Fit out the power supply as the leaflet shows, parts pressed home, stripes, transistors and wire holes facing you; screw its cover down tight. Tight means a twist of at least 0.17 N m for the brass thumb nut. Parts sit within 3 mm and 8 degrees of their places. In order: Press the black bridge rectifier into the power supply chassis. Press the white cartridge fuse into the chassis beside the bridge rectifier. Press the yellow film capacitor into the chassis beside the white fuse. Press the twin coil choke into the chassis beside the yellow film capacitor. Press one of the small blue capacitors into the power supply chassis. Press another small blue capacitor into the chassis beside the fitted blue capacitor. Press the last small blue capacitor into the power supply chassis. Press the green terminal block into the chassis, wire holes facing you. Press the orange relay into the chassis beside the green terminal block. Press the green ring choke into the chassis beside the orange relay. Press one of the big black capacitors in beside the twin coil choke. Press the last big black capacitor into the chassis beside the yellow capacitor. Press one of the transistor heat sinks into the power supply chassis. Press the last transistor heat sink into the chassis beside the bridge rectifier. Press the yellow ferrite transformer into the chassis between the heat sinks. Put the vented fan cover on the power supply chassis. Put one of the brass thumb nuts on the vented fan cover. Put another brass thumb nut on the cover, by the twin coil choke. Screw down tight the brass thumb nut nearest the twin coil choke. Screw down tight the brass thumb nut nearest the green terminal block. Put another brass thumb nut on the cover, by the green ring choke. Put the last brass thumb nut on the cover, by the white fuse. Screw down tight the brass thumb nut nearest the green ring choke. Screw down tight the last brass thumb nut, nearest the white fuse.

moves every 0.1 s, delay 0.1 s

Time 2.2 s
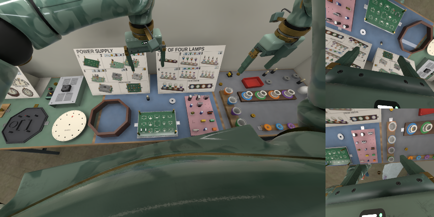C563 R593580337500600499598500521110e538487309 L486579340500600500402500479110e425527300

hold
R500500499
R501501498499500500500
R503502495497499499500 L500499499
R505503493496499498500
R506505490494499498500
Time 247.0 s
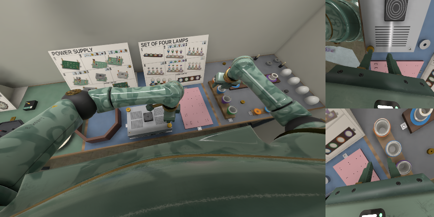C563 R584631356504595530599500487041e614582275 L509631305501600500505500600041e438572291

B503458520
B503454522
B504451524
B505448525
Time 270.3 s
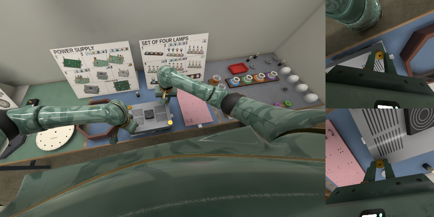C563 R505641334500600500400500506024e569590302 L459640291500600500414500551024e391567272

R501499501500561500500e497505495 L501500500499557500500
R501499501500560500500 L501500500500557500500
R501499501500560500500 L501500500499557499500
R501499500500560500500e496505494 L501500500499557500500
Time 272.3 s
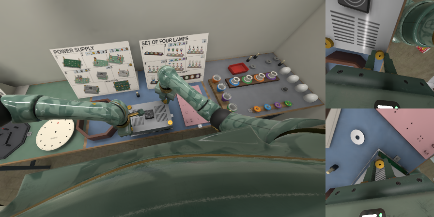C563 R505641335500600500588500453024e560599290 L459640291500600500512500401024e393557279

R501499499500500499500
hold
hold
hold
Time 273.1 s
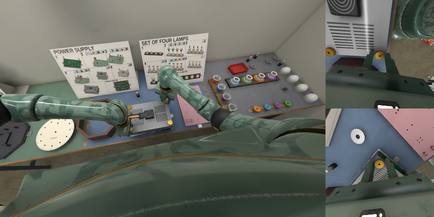C563 R505641335500600500591500458033e560599290 L459640291500600500504500400032e393557279

R500500500500451499500 L500499500500451500500
R500499500500444500500 L500499500501444500500
R500499500500440500500 L501500499501440500500
R500500499500440500500 L501500499500440500500
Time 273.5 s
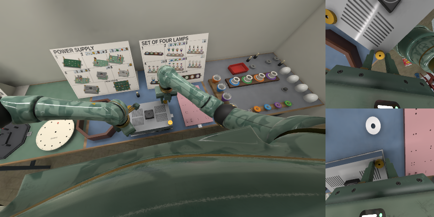C563 R505641335500600500596500529033e563597293 L459640291500600500569500428032e392558278

R500500499500439500500 L500500500500440500500
R500499499500439500500e504495505 L499500500500439501500
R500499500500440500500 L500499499501440501500
R500500500500440500500 L500499499501440500500
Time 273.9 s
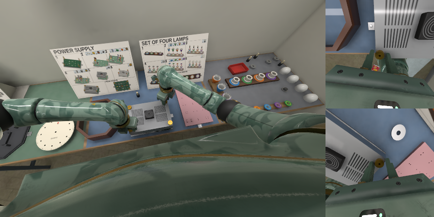C563 R505641334500600500539500592033e566594297 L459640291500600500600500506032e392560277

R500500500500439500500 L500500499501440500500
R500499500500439500500 L500500500500439500500
R500499499500439500500e503497504 L501500500500439500500
R500499500501439500500 L500500500500439500500
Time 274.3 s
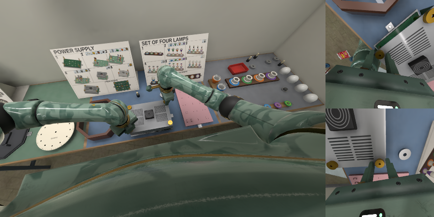C563 R505641335500600500455500589033e568592300 L459640291500600500559500580032e391562276

R500500499501439500500 L500500499500439500500
R500500500500439500500 L500499500501439501500
R501500500500439500500 L500499500501439501500
R500499500500440500500e502497503 L501500500500440500500
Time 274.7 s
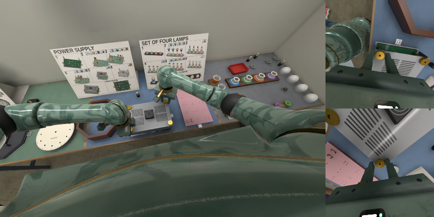C563 R505641335500600500402500522033e569590302 L459640291500600500476500597032e391564274

R500499499500439500500 L500500499500440500500
R499499499500439500500 L500500499500439500500
R500499500500439500500 L500499500501439500500
R500500500500440500500 L500500500501439500500
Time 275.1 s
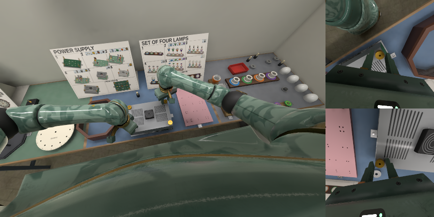C563 R505641334501600500421500439033e570588303 L459640291500600500410500544032e391566273

R501500500500447501500e502499501 L500500499500440500500
R501500500500457501500 L500500499500441500500
R500499500500473500500 L500499500501446500500
R500499500500490500482 L500500499501456500482
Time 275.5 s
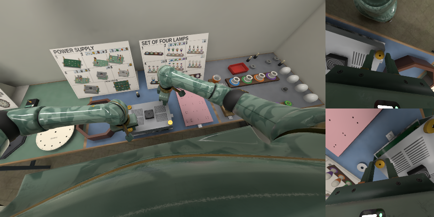C563 R505641335500600500479500402033e570587304 L459640291500600500408500461032e391568272

R500500499500500500500 L500500499500475500500
R501500500501506500500 L500500500500496500500
R501500500500517500500 L500500500500516500500
R501500500500531500500 L500500500500532500500
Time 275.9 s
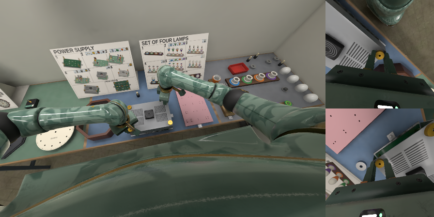C563 R505641334500600500477500403024e570587304 L459640291500600500421500438023e391568271

R501500500500545500500 L500500500499547500500
R501500500500554500500e498505495 L500500500499556500500
R501500500500557500500 L500500500500560500500
R501500500500558500500 L500500500500561500500
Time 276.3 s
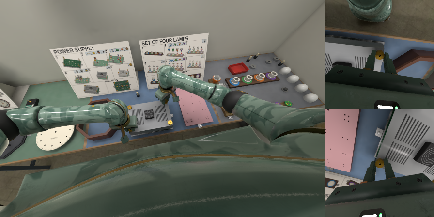C563 R505641335500600500422500437024e570588303 L459640291500600500400500503023e391567272

R501500500499558500500 L501500500500561500500
R501500500499559500500 L501500500500562500500
R501500500500558500500e497506495 L501500500500562500500
R501500500500558500500 L501500500499561500500
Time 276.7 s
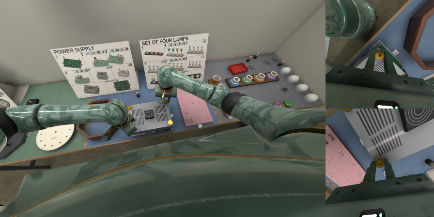C563 R505641335500600500401500515024e569589302 L459640291500600500439500579023e391565273

R501500500500558500500 L501500500499561500500
R501500500500558500500 L501500500500561500500
R501500500500558500500e496505494 L501500500500561500500
R501500500500558500500 L501500500499562500500
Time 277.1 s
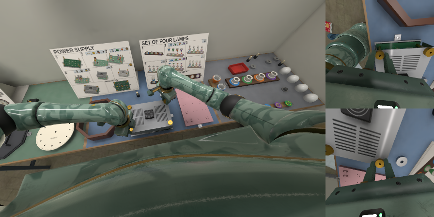C563 R505641335500600500445500583024e568591301 L459640291500600500522500598023e391563275

R501501500500558500500 L501500500499561500500
R501501500499558500500 L501500500499561500500
R501501500499559500500e495507492 L501500499500562500500
R501501500500558500500 L501500499500561500500
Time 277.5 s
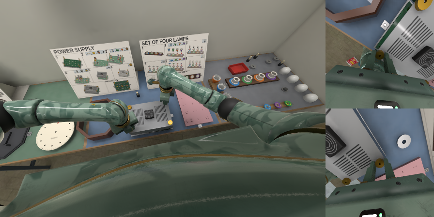C563 R505641335500600500525500597024e567593298 L459640292500600500589500546023e392562276

R501501500500558500500 L501500499499561500500
R501501500500558500500 L501500499499561500500
R501501500500558500500 L500500500499561500500
R501501500500558500500e492508489 L500500500499562500500
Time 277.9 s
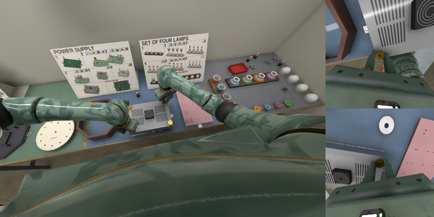C563 R505641335500600500588500547024e564595295 L459640291500600500592500461023e392560278

R501501500500558500500 L500500500499561500500
R501501500500557500500 L500500500500559500500e500498501
R501501500500558500500 L500500500500553500500
R501501500500557500500 L500500500499544500500
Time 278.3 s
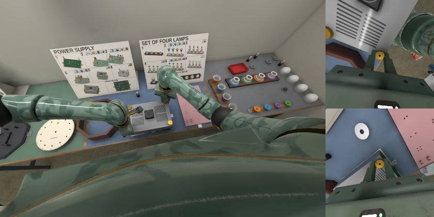C563 R504641335500600500594500466024e561598291 L459640291500600500530500405023e393558279

R501501500500551500500 L500500500499527500500
R501501500500542500500
R501501500500525500500
R501501500500510500500 L500500500500500500500
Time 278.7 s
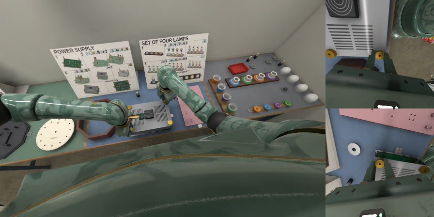C563 R504641335500600500552500415024e557601287 L459640291500600500498500400023e393557280

hold
hold
R500500500500500500500
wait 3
R501500500500497500510 L500500500500498500510
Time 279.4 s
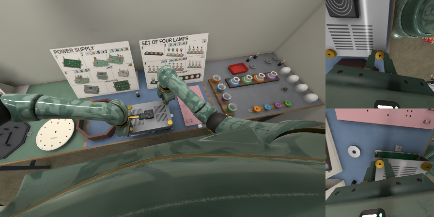C563 R504641335500600500549500413024e556601286 L459640291500600500498500400023e393557280

R501501500500493500508 L500500500500494500509
R501501500500481500500 L500500500500480500500
R500500499500467500500 L500499500500465500500
R499499500500454500500 L500499500500452500500
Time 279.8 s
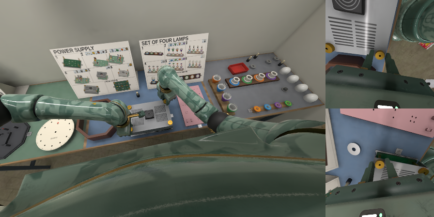C563 R505641335500600500564500424032e557601287 L459640291500600500517500402032e393557279

R500499500500447500500 L500500499501444500500
R500499500500444501500 L500500499501440500500
R500500499500443500500 L501500499501440500500
R500500499500443500500 L501499500500440500500
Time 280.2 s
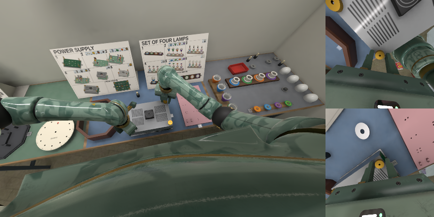C563 R505641335500600500599500489032e561598292 L459640291500600500583500444032e392559278

R500500500500443500500 L500500500500440500500
R500499500500442500500 L500500500500439500500
R500499500500442500500 L500500499500439501500
R500499500500442500500 L500500499500439501500
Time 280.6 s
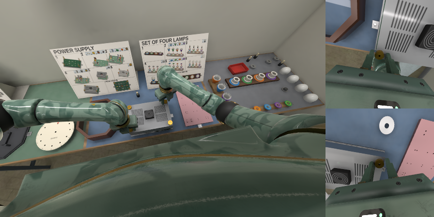C563 R505641334501600500575499566032e565595296 L459640291501600500596499527032e392561276

R501500500500443500500 L500500500501440500500
R500500499500443500500e503497504 L500500500501440500500
R500499499500443500500 L500499499500440500500
R500499499500444500500 L500499499500440500500
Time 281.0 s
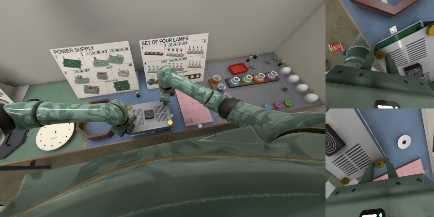C563 R505641334500600500503500600032e567593298 L459640291500600500542500591032e391563275

R500499500500443500500 L500500500500439501500
R500500500500442500500 L500500500500439501500
R500500500500442500500 L500500500501440500500
R500499500500442500500e502497502 L501500499501439500500
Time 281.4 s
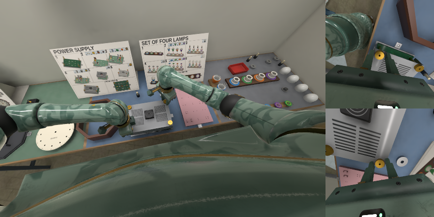C563 R505641334500600500429501570032e568591301 L459640291500600500457500590032e391564274

R500499500500443501500 L500500499500440500500
R500500499500443501500 L500499500500440500500
R501500500501443500500 L500500500501440500500
R500500500501443500500 L500500499501440500500
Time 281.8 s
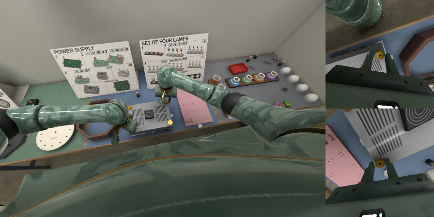C563 R505641335500600500400500494032e569589302 L459640291500600500403500525032e391566273

R500499500500444500500 L500499499500442500500
R500499499500442500500e501498502 L500499500500446500500
R500499500500443500500 L500500500500456500500
R500500500500449500500 L500500499500474500500
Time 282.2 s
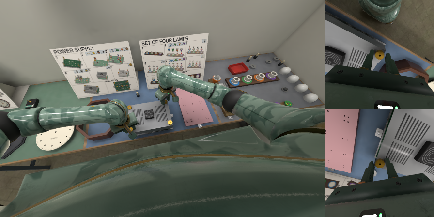C563 R505641334500600500436500423032e570587304 L459640291500600500414500448032e391568271

R500500500500459500482 L500500499500491500481
R500500499500477500500 L501500500500500500500
R501499500500496500500 L501499500500505500500
R501499500500516500500 L500499500500518500500
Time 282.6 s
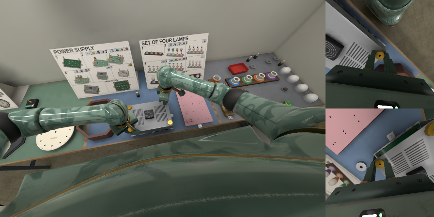C563 R505641335500600500479500402024e570586305 L459640291500600500422500437024e391569271

R501499500500531500500 L500499500500532500500
R500499500500544500500e499505496 L500499500500546500500
R500499500500553500500 L500499500500556500500
R500499500500558500500 L500500500500560500500
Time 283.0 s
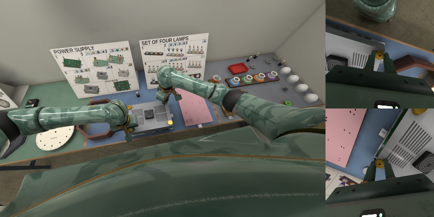C563 R505641334500600500436500423024e570587304 L459640291500600500401500483024e391568271

R501500500500558500500 L500500500500561500500
R501500500500558500500e498504495 L500500500499561500500
R501500500500557500500 L500500500499560500500
R500500500500557500500 L500500500500561500500
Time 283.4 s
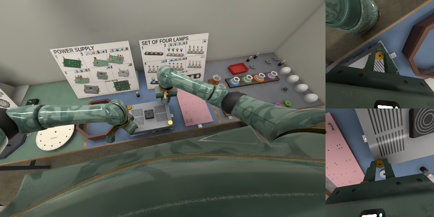C563 R505641335500600500400500496024e569589303 L459640291500600500424500565023e391566273

R500500500500557500500 L500500500500561500500
R500500500500557500500e497506494 L500500500500560500500
R501500500500558500500 L501500500499561500500
R501500500500558500500 L501500500499561500500
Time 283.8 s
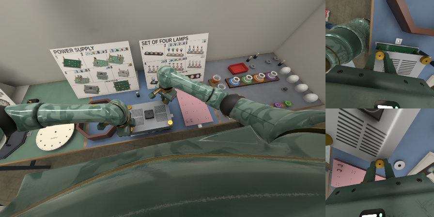C563 R505641335500600500430500571024e568590301 L459640291500600500501500600023e391564274

R501500500500558500500 L500500500500561500500
R500500500500558500500e496506493 L500500500500561500500
R500500500500557501500 L500500500500560500500
R501500500500558501500 L500500500499561500500
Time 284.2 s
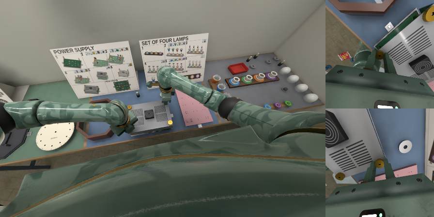C563 R505641335500600500505500600024e567592299 L459640291500600500578500563023e392562276

R501500500500558500500 L500500500499561500500
R501500500499557500500 L500500500500560500500
R501500500499557500500e493507492 L500500500500560500500
R501500500500557500500 L500500500500561500500
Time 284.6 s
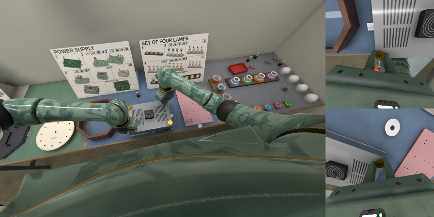C563 R505641335500600500577500563024e566594296 L459640291500600500598500481023e392560277

R501500500500557500500 L500500500500561500500
R501500500500557500500 L500500500500560500500
R501500500500559500500 L500500500499560500500
R501500500500558500500e489508488 L500500500499553500500
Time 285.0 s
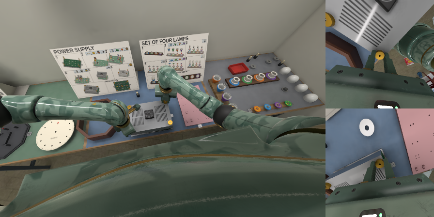C563 R505641335500600500599500486024e563597293 L459640291500600500548500412023e393558279

R501500500500557500500 L500499500500544500500
R501500500500550500500 L500499500500526500500
R501500500500541500500
R501500500500525500500
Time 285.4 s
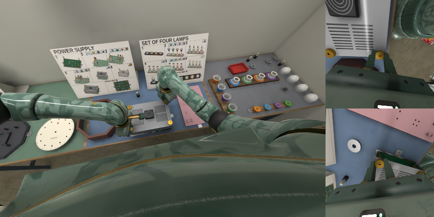C563 R505641335500600500562500421024e558600288 L459640291500600500498500400023e393556280

hold
hold
hold
R500500500500500500500
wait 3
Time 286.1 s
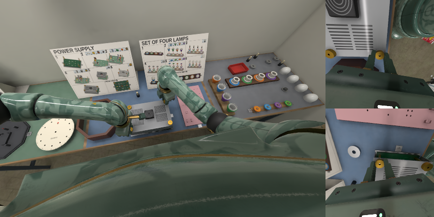C563 R504641335500600500549500413024e556601287 L459640291500600500498500400023e393556280

R500500500500500500500
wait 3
R501500500500498500510 L500499500500499500510
R501500500500493500509 L500499500500494500509
R501500500500480500500 L500500500500480500500
R500500500500467500500 L500500499500466500500
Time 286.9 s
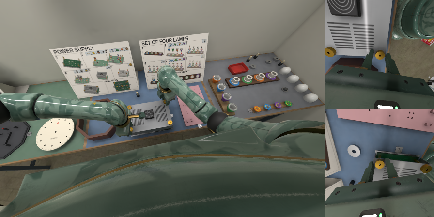C563 R505641335500600500555500416033e557601287 L459640291500600500505500400032e393556280

R500500499500455500500 L500500499500453501500
R500500499500448500500 L500500499501445501500
R500499500500444500500 L501500500501441500500
R500499500500443500500 L500499500501439500500
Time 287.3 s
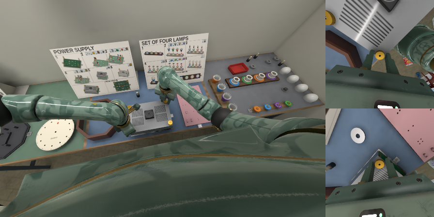C563 R505642334500600500595500468033e560599290 L459640291500600500568500426032e393558279

R500499500500443500500 L500500499500439500500
R500500499500443500500 L500500499500440500500
R500499500500443500500 L500500500501441500500
R500499500500443500500 L500500500501440501500
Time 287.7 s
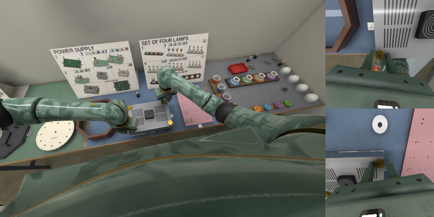C563 R505642334500600500588499548033e564596295 L459640291500600500600500504032e392560277

R500499500500443500500 L500499500500440500500
R500500499500443500500e503496504 L500499500500440500500
R500500500500443500500 L500500499500440500500
R500500500500443500500 L501500499501440501500
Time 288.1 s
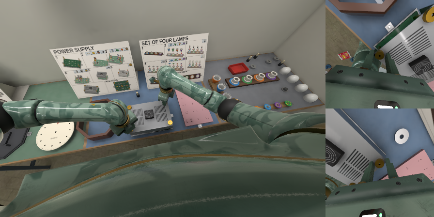C563 R505642334500600500524500597033e566593298 L458640291500600500561500579032e391562276

R500499500500444500500 L500500500501441501500
R500499499500444500500 L500500500500441500500
R500499499500443500500 L500500499500440500500
R500500500501442500500e502498503 L500499499501439500500
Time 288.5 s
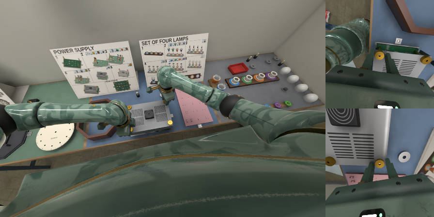C563 R504642334500600500446500584033e568591300 L458641291500600500480500598032e391564275

R500500500501444500500 L501499499501440500500
R501499500500443500500 L501500500500440500500
R501499500500443500500 L500500500500441500500
R500500499500443500500 L500500500500440500500
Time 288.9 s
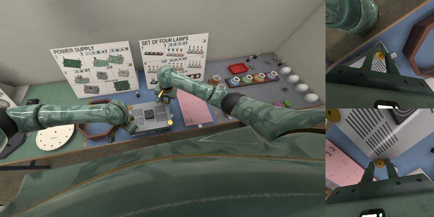C563 R505641335500600500402500518033e569589302 L459640291500600500413500548032e391566273

R499499499500444500500e501498502 L500500499501440500500
R500499500500444500500 L500500499501442500500
R500500500500444500500 L500499500500448500500
R501500500500444500500 L500499500500456500500
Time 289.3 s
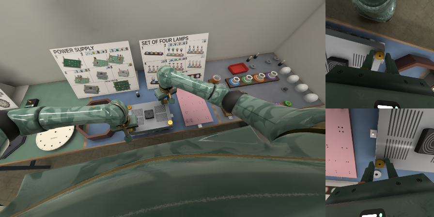C563 R505641335500600500420500440033e570588303 L459640291500600500406500467032e391567272

R500500500500450500500 L500500500500474500500
R500499500500459501482 L500500499500490500482
R500499499500477501500 L500500499500500500500
R501500500500496500500 L500499499500506500500
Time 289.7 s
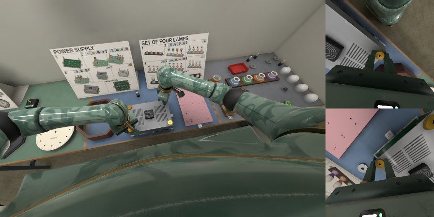C563 R505641334500600500473500404024e570586305 L459640291500600500421500438024e391568271

R501500500500515500500 L500499499500518500500
R501500500500530500500e498504496 L500499499500532500500
R501500500500544500500 L500500499500546500500
R501500500500553500500 L500500499500556500500
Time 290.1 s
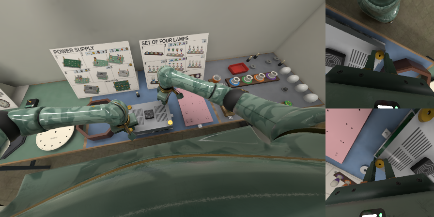C563 R505642334500600500449500414024e570587304 L459640291500600500406500467024e391568271

R501500500500557500500 L500500500499560500500
R501500500500557500500 L500500500499561500500
R501500500500558500500e497505495 L500500500499560500500
R500500500499558500500 L500500500500560500500
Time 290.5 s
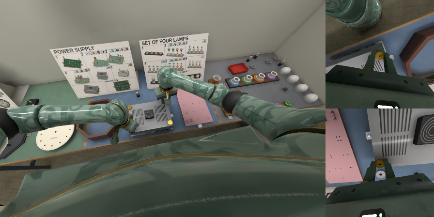C563 R505642335500600500403500478024e570588303 L459641291500600500413500549024e391566273

R500500500499558500500 L500500500500561500500
R500500500500557500500 L500500500500561500500
R500500500500557500500e497506495 L500500500499560500500
R500500500500557500500 L500500500499560500500
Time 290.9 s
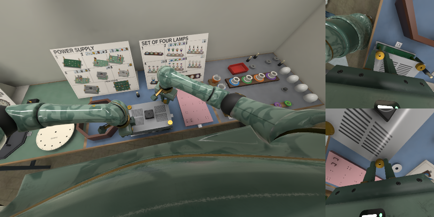C563 R505642335500600500418500557024e569590302 L459641291500600500482500598024e391564274

R500500500500557500500 L500500500499560500500
R500500500500557500500 L500500500499561500500
R500500500500557500500e496506493 L500500500499560500500
R500500500500558500500 L500500500499561500500
